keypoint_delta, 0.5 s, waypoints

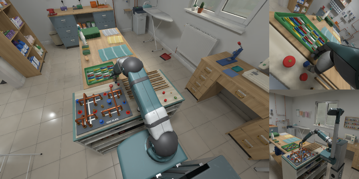R -194 729 716, 0 100 0, -44 0 90, 32, tips 15 23 124, 24 71 125, 6 70 126. Base. Head -21 51. Camera 792, 0 78 62, 100 0 0

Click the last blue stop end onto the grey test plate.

R499528501496500510506500491t500506500i500495500m500494500
